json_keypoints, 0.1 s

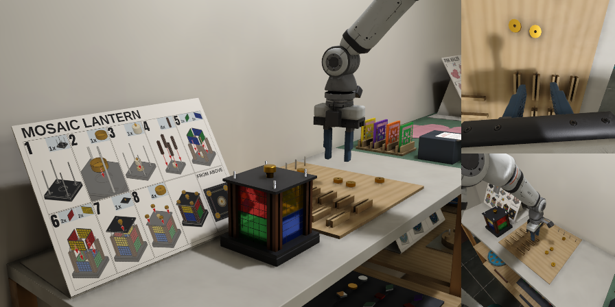R 578 -23 113, 0 0 -100, -100 -1 0, 38. Camera 119 1107 423, 55 -80 -24, -83 -56 -2
{"arm": {"points": [578.1, -23.4, 233.0, 607.2, -23.2, 113.0, 549.3, -23.6, 112.9]}}

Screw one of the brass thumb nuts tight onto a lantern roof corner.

{"arm": {"points": [576.7, -77.6, 211.4, 604.9, -69.1, 91.5, 549.8, -86.9, 91.3]}}
